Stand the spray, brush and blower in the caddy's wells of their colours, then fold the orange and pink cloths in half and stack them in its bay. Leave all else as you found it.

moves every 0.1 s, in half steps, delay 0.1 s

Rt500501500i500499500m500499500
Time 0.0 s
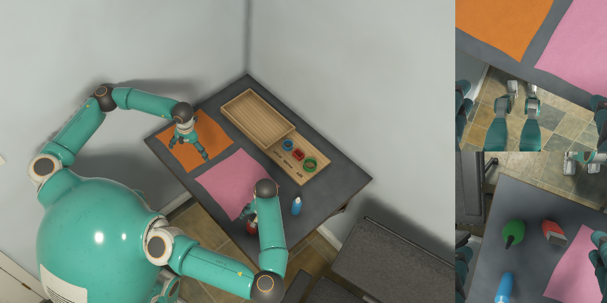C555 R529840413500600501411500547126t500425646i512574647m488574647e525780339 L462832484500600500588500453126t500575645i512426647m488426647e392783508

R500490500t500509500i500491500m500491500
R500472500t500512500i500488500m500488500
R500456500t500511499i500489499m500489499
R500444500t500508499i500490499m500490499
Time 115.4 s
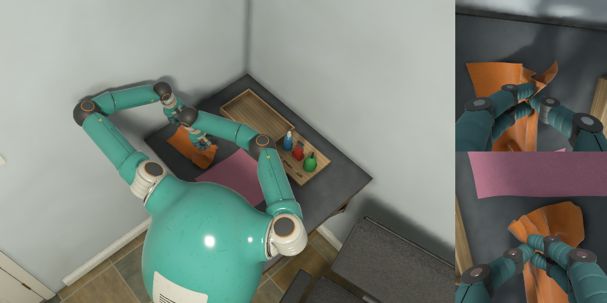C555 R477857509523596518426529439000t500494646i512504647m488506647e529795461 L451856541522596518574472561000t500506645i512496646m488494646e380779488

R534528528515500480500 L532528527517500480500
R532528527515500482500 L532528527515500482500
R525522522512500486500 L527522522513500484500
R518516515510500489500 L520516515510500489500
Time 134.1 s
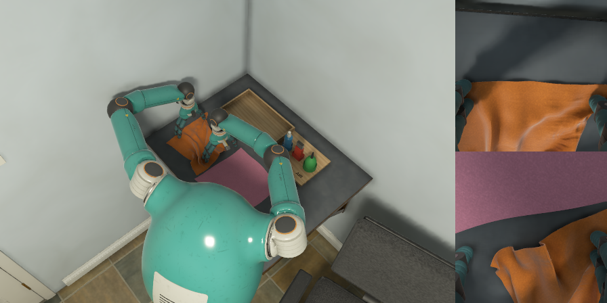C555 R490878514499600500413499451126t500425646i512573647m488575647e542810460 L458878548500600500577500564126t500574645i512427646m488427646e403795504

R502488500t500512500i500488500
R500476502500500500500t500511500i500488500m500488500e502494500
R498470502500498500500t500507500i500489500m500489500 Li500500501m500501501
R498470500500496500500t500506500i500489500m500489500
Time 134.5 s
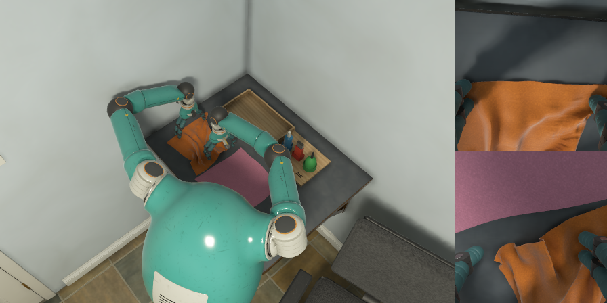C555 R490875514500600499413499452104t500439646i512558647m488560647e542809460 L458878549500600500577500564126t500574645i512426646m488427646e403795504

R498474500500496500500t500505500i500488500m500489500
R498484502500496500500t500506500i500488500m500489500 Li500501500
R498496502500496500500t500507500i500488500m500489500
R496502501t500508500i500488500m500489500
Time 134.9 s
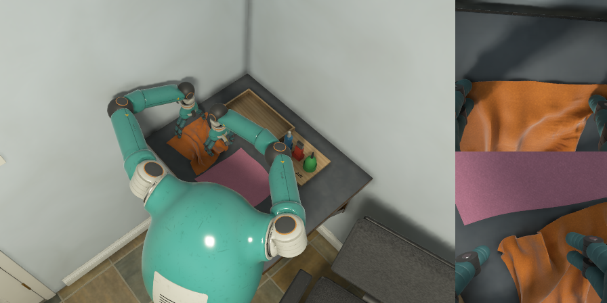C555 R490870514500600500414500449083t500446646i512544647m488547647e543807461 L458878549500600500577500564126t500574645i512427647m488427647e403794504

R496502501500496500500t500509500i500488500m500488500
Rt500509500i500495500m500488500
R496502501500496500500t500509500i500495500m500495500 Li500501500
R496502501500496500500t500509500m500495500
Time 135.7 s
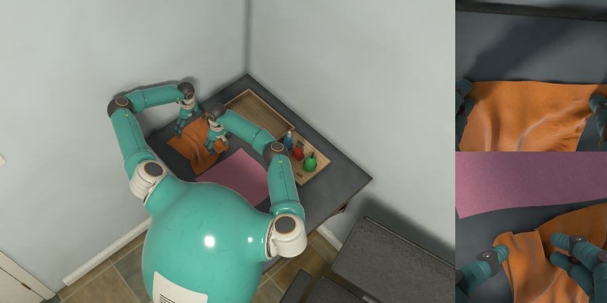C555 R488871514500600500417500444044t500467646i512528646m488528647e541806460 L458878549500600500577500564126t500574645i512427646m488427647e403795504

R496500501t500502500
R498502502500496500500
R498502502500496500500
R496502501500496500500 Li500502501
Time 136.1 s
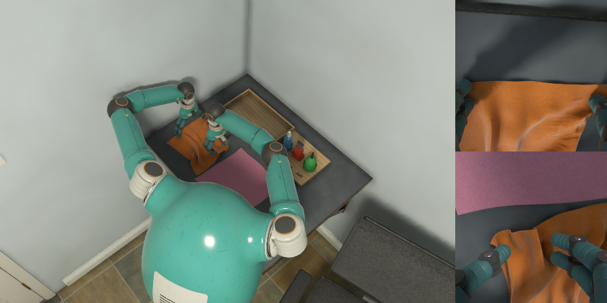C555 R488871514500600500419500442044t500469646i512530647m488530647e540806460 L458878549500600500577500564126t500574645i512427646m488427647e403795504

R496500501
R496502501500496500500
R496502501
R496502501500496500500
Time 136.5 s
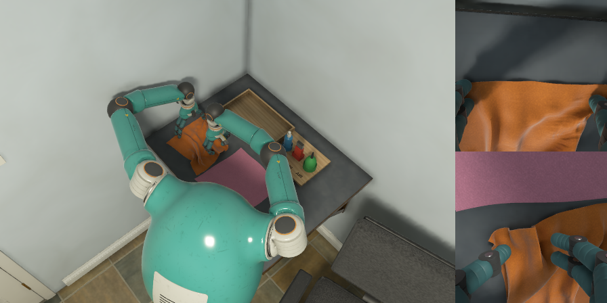C555 R487871514500600500420500440044t500469646i512530647m488530647e539806460 L458878549500600500577500564126t500574645i512427647m488427647e403795504

R496500501500496500500
R498502502500496500500
R498502502500496500500
R496502501
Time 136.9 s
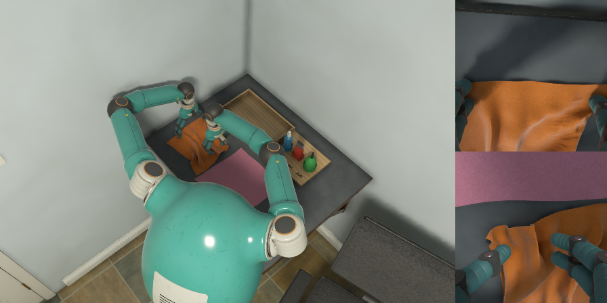C555 R486871515500600500422500438044t500469646i512530647m488530647e538806460 L458878549500600500577500564126t500574645i512427647m488427647e403795504

R495500503500496500500 Lm500500499
hold
hold
Lt500499501
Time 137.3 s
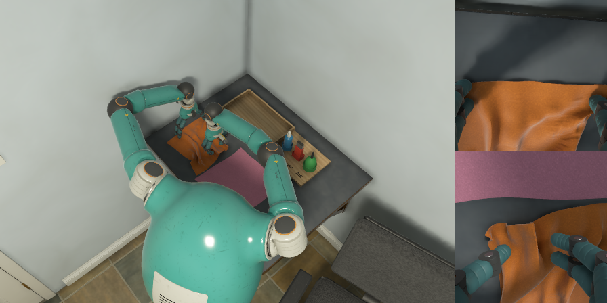C555 R485871515500600500423500436044t500469646i512530647m488530647e536806460 L458878548500600500577500564126t500574646i512427647m488427646e403795504

Lm500500501
R500504500
R500516498
R501528496 Lt500499500
R500530498 Li500503501
R500524500
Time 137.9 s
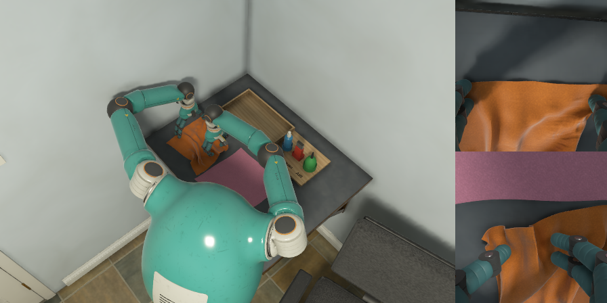C555 R485874514500600500423500436044t500469646i512530647m488530647e536808460 L458878548500600500577500564126t500574646i512427647m488427647e403794504

R500518500
R500512500 Lt500499500
R500508500
hold
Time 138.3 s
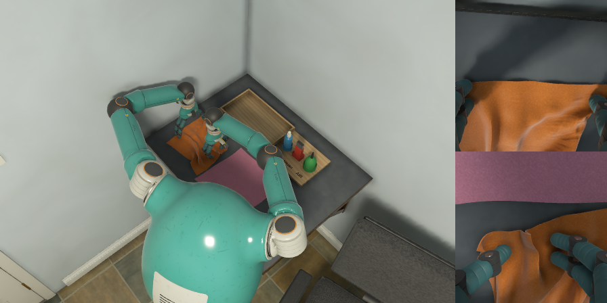C555 R485878514500600500423500436044t500469645i512529647m488530647e536810460 L458878548500600500577500564126t500574645i512427647m488427647e403794504

hold
R504508501498502500500t500491500i500510500m500510500
R506508501t500480499i500521499m500521499
R508508501500502500500t500468498i500533498m500532498 Lt500498501
R508506501500502500500t500461496i500541496m500541496
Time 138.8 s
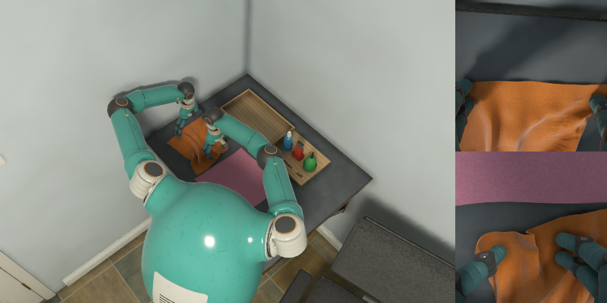C555 R486878515500600500423499437064t500459645i512540646m488539646e536810460 L458878548500600500577500564126t500575645i512427647m488427647e403795504

R506506499500502500500t500469495i500538494m500538494 Li500502500
R502506498500502498500t500483497i500529493m500528493
R506502501500504498500t500493499i500503500m500514496
R508500501t500505503i500488504m500503499
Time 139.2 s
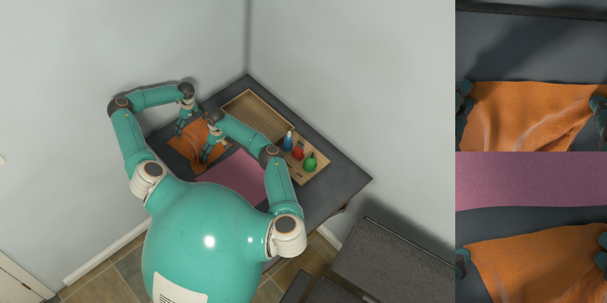C555 R487879515500600500421500438126t500424641i512581641m488580641e537810460 L458878549500600500577500564126t500574645i512428646m488427647e403795504

R508500501500502500500t500510504i500484505m500496502 Li500501501
R506500501500504500500t500510503i500489503m500486505
R508502501i500491503m500485505 Li500500501m500501500
R508504501500504500500t500503502i500492502m500490504
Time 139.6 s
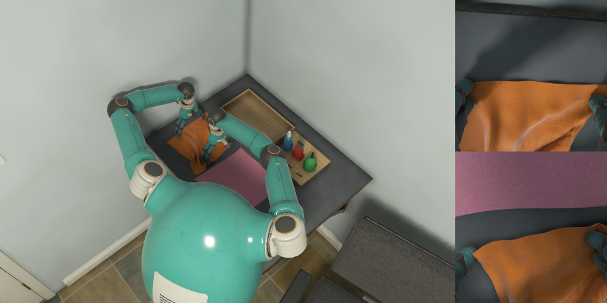C555 R489878515500600500420500440123t500432644i512568645m488574644e538810460 L458878549500600500577500564126t500574645i512428647m488427647e403795504

R508504501t500510504i500486503m500488504
R510504502498504500500t500519504i500480503m500483504
R510506500498504500500t500523504i500479503m500481504
R510510500500504500500t500519502m500484502 Li500499499
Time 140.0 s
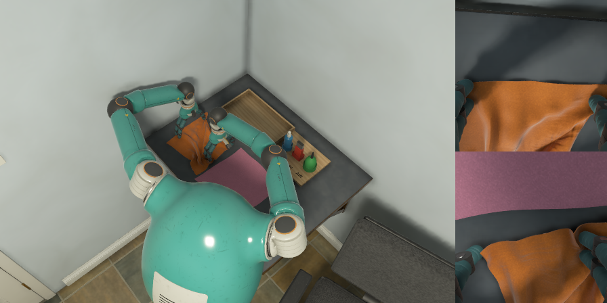C555 R490878515500600500419500442103t500439648i512557647m488561648e540810460 L458878549500600500577500564126t500574645i512428647m488427646e403795504

R508512499500504500500t500512500i500491500m500491500
R510512500498506500500t500504499i500497500m500496500
R510512500t500501498i500497499m500498499
R512512500498504500500t500499498 Li500498500
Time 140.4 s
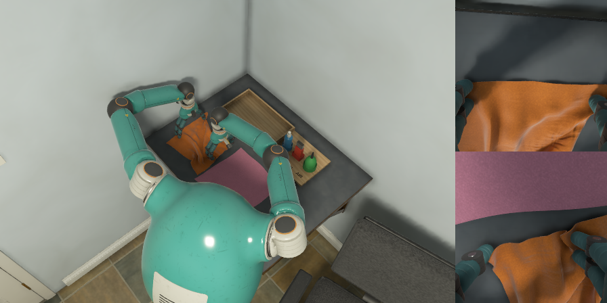C555 R491877515500600500417500444088t500449648i512552648m488555648e541810460 L458878549500600500577500564126t500574645i512428647m488427646e403795504

R514512500498506500500t500498499m500497499
R514510500t500498499
R514510500500506498500i500496500
R514510500 Li500498499
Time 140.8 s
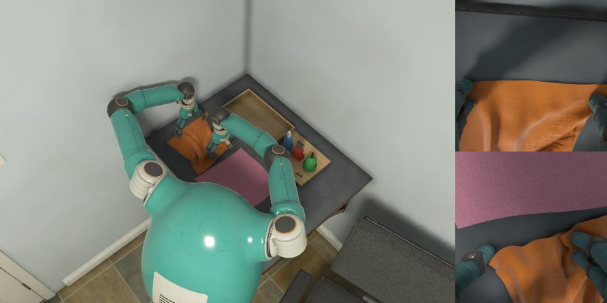C555 R492878515499600500416499446088t500449646i512553647m488554647e542810460 L458878549500600500577500564126t500574645i512427647m488427646e403795504

R514510502498504498500t500497500
R514510502498504498500t500488500i500508500m500506500
Rt500482499i500513500m500511500
Rt500482498i500514499m500511499
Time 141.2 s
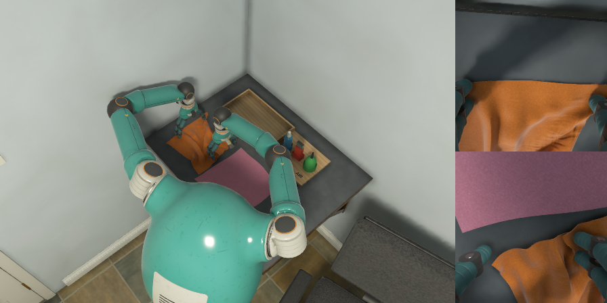C555 R494878515500600500414500448099t500442646i512557647m488559647e543810460 L458878549500600500577500564126t500574645i512427647m488427646e403795504

Rt500494499i500512499m500508499
Rt500501500m500502499 Li500499499
R497508495500500498500t500504500i500510498m500498500
Ri500509498
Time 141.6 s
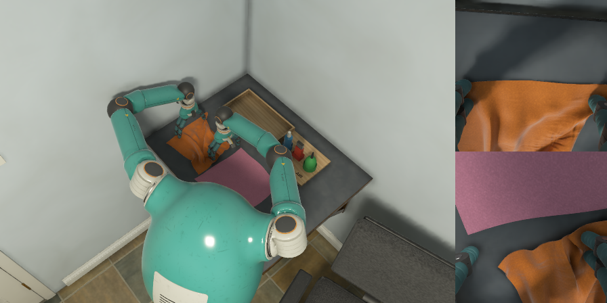C555 R495878516499600499414499449116t500433645i512564647m488567646e544810460 L458878549500600500577500564126t500574646i512427646m488427646e403795504

Rm500498500
Rt500502501
Rt500503502i500501500m500498501 Lm500501501
Ri500499500 Li500500501
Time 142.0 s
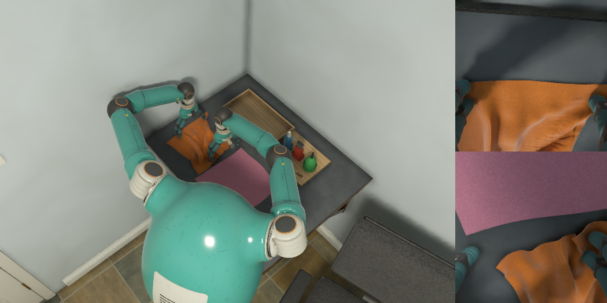C555 R495878515500600499414499449118t500433645i512571645m488565646e544810460 L458878549500600500577500564126t500574646i512426646m488427646e403795504

Rt500504501i500494501 Li500501501
Rt500504501i500494501
Rt500504501i500495501
Rt500504501i500496501m500498501
R500504498t500506500i500492500m500493500 Li500502500
R500494498t500512500i500487500m500487500 Lm500501500
R498482500500498500500i500487500 Lt500498501
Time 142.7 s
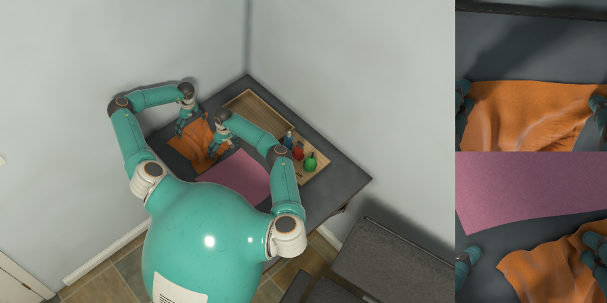C555 R495878515500600500414500449109t500436645i512562646m488562646e544810460 L458878549500600500577500564126t500574645i512427646m488427647e403795504

R492470499500494500500t500508500i500494500m500495500 Li500501501
R486468498500490500500t500505500i500494500m500495500
R477474494500486500500t500505500
R469486493500484500500t500497501i500495501m500495501
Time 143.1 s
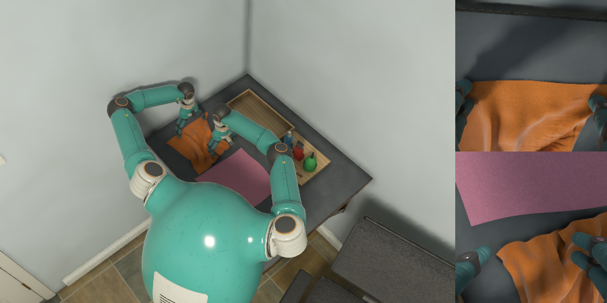C555 R493872515500600500417500445088t500447646i512552646m488552646e544807460 L458878549500600500577500564126t500574646i512427647m488427647e403794504

R467498493498482500500t500496500i500498500m500499500
R473510494498482502500t500499500i500498500m500499500
R481520495500486502500t500511500i500493500m500493500
R490526498500490502500t500505500i500501500m500500499
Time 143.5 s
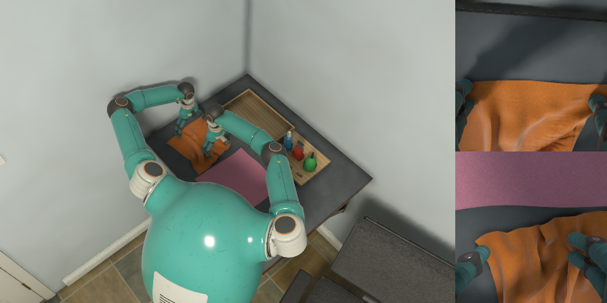C555 R486872513499600499425499434086t500446646i512548646m488549647e539807460 L458878549500600500577500564126t500574646i512427647m488427647e403794504

R496526499m500501500
R498524500
R500520500
R500514500m500501500
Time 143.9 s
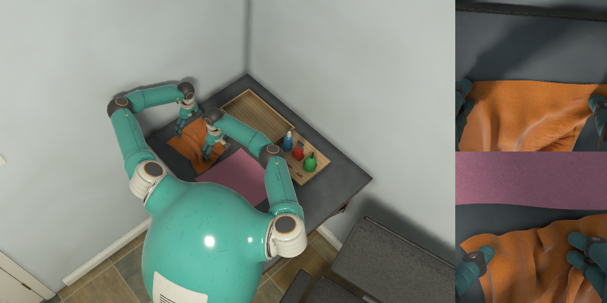C555 R485877513499600499427498432082t500450646i512549646m488548647e537809460 L458878549500600500577500564126t500574646i512427647m488427647e403794504

Lt500499501
R500506500 Lt500499500
Li500500499
hold
Rt500493499i500506500m500507500 Lt500499500
R502506500498502502500t500483499i500517500m500517500
R504508501t500470497i500528498m500528498
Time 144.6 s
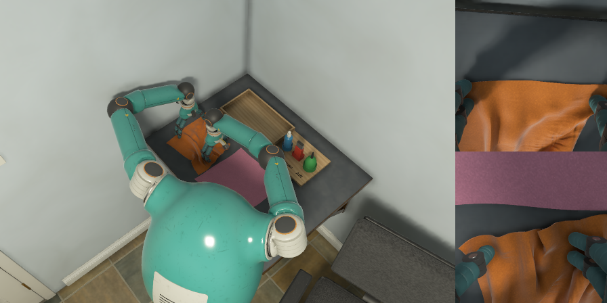C555 R485878513499600499427499432083t500450646i512549646m488549647e537810460 L458878548500600500577500564126t500574645i512427646m488427647e403795504

R508508501498504502500t500471496i500526497m500525497 Li500500501
R514508502498506502500t500480497i500511499m500511499 Lt500498501
R514508502498506502500t500490497i500500501m500500501
R514506500498506502500t500498499i500496502m500496502 Lt500498501m500500501
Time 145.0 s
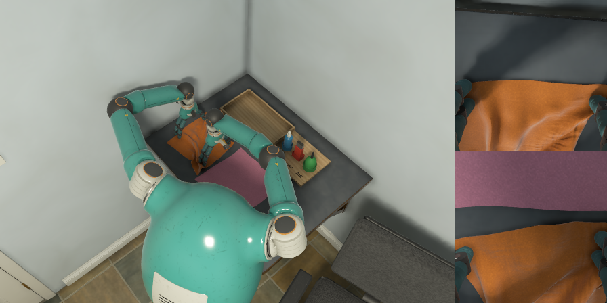C555 R486878513499600499425498434126t500424644i512578645m488577645e538810460 L458878548500600500577500564126t500574645i512427647m488428647e403795504

R512506500498506502500t500500499m500497501 Lt500498501
R510506500498506502500t500502501
R510506498498506502500 Lt500498501
R510504498498506502500t500503502i500498500 Lm500500499
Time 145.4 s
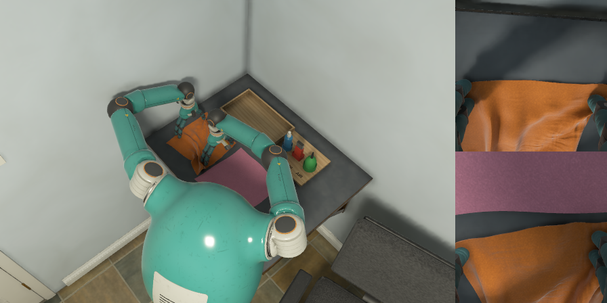C555 R487878513498600499423498436126t500422643i512574646m488574647e540810460 L458878549500600500577500564126t500573646i512426647m488427647e403795504

R512506498498506502500t500504502
R512506498496508501500t500504502i500499500 Li500501500
R513508496496508501500
R511508496498508502500t500503502
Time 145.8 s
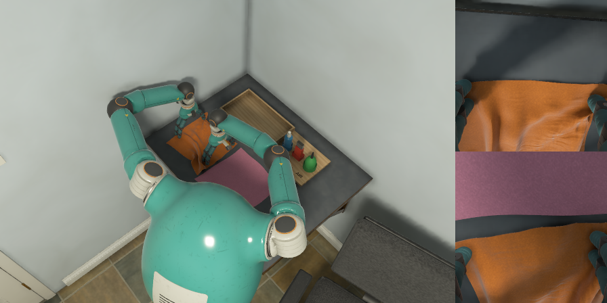C555 R489878513498600499422498438126t500424645i512572646m488573647e542810460 L458878548500600500577500564126t500573646i512427647m488427646e403795504

R513508496498508502500t500503502
R512508498496508501500
R514510498496508501500
R515510496496508501500
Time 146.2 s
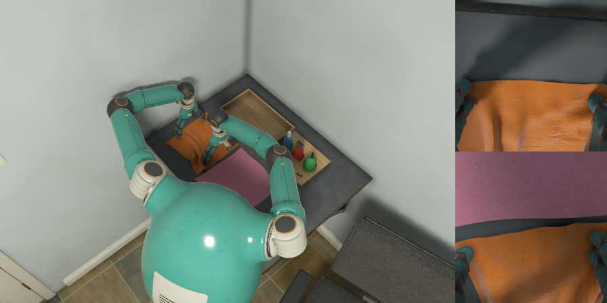C555 R490878512499600500420499440126t500426646i512573646m488573647e544810460 L458878548500600500577499564126t500573646i512427646m488427646e403794504

R515510494495508503500 Li500502501
R513510496495508503500t500501500
hold
Lm500500501
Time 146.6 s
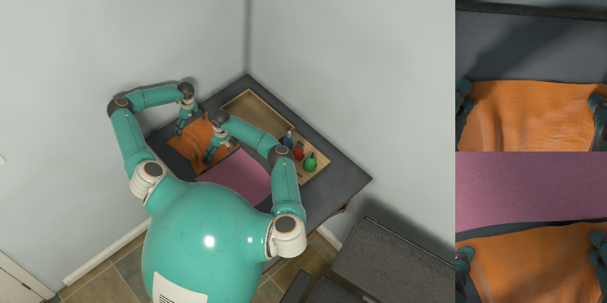C555 R491878512499600500418499442126t500427646i512573646m488573647e545810460 L458878548500600500577499564126t500573646i512427646m488427646e403795504

R509510497t500501500 Lt500499501
Rt500500499
Lt500499500
hold
R506506499t500507501i500494500m500494500 L498504500t500496500i500506500m500505500
R506500499t500513501i500488500m500488500 L498498500t500489500i500512500m500511499
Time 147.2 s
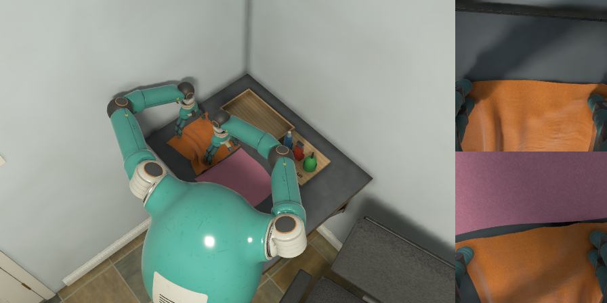C555 R492878512499600500418499443126t500426645i512573646m488573647e546811460 L458878548500600500577500564126t500573646i512427647m488427647e403794504

R505494497t500513501i500488500m500489500 L498492500t500488500i500511500
R499488496t500512501i500488500m500489500 L500486500t500490500i500511500m500510500
R496484497t500508500i500488500m500489500 L500484500t500493500i500511500m500511500
R496482499t500505500i500488500m500489500 L500484500t500495500i500511500m500512500
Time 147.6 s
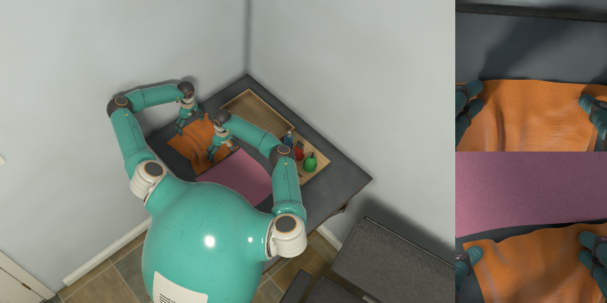C555 R492877512498600499417498444104t500439646i512559647m488560647e547810460 L458876548500600500577500564105t500561646i512440647m488439647e402794504

R498482500t500505500i500488500m500489500 L500484498t500495500i500511500m500511500
R496484499t500506500i500488500m500489500 L500484498t500494500i500511500m500511500
R496484499500500498500t500508500i500488500m500489500 L498484498t500493500i500511500m500512500
R494484497t500509500i500490500m500489500 L500484498t500492500i500511500m500512500
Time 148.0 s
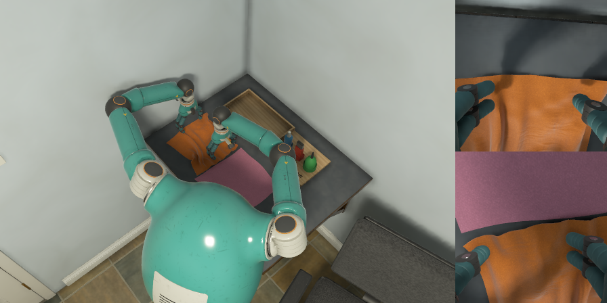C555 R492873511498600498417497444083t500446646i512544647m488546647e547808460 L458872548500600500577500564085t500555646i512454647m488453647e401792504

R494482497t500509500i500495500m500495500 L500484498t500491500i500505500m500505500
R492482497500498500500t500509500i500497500m500495500 L501482496t500491500i500505500m500505500
R492482499500496500500t500509500i500498500m500496500 L499482496t500491500i500504500m500504500
R490480497500496500500t500501500m500498500 L499482496t500491500
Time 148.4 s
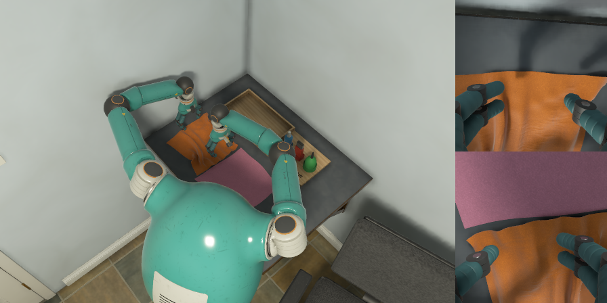C555 R491869511499600499417498444063t500456646i512536647m488537647e546806461 L458869548500600500577500564065t500545646i512463647m488462647e401790503

R490480497500496500500t500509499i500491499m500491499 L499480496t500495499i500506499m500506499
R492480497500496500500t500505500i500499500m500499500 L501480494t500499500i500501500m500501500
R492482497500496500500t500508499i500496499m500495499 L501480494t500498500
R490482497500496498500t500501500i500504500m500503500 L501480496t500498500i500498500
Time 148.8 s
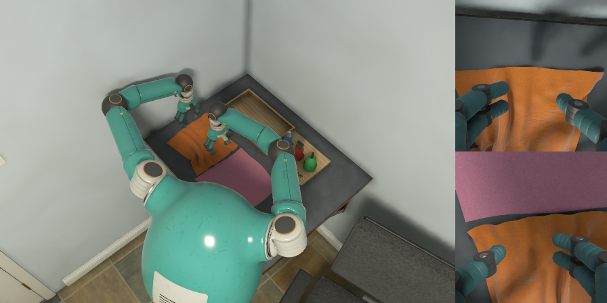C555 R489865510499600499419498441050t500464645i512530646m488531647e545803461 L458864547500600500577500564052t500537646i512468647m488467646e399788503

R490480497500496498500t500499500i500503500 L499480496
R490480498500496500500 L499482496
R492480499500496500500 L501480494
R492482497500496500500 L501480494
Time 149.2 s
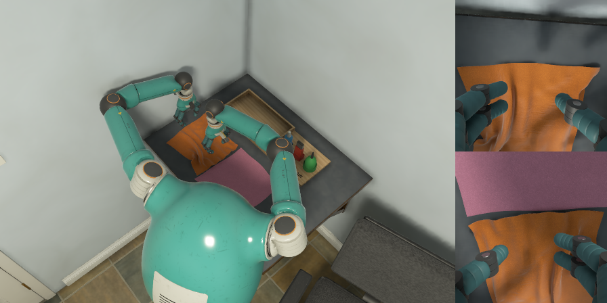C555 R487860510500600499421499439051t500465645i512533646m488533647e544801461 L457860546500600500577500564052t500535646i512466647m488466647e398786502

R492482497500496500500 L501482496
R492486497500496500500 L501486496
R494490499 L500490498
R498494500
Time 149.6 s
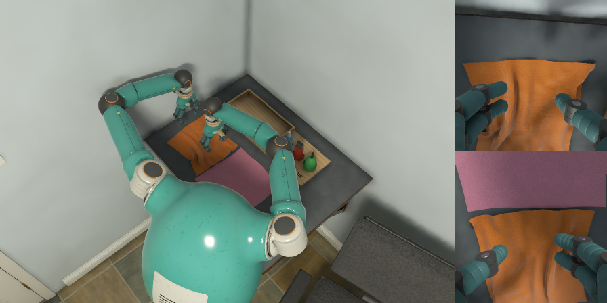C555 R485856509500600499423499437052t500465645i512534646m488534647e543799462 L458856545500600500577500564052t500535646i512466647m488466647e398785502

R500498500
L500500500
hold
R500508498 L498506500
R499526496502498500500 L496528497e504502503
